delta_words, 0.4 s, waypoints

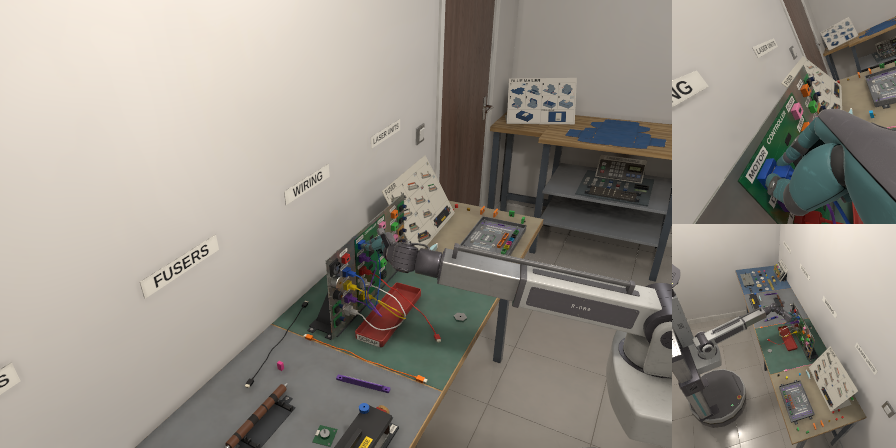R 45 845 1418, -77 42 49, 54 0 84, 0, tips 18 38 122, 16 62 122, 7 32 70, -8 29 64, -17 31 56. Base. Camera 1964, -3 47 88, 100 6 0

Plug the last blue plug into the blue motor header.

R left 4 down 1 away 2 ccw 2t504520492i503481494m500500501r500500499l500500500
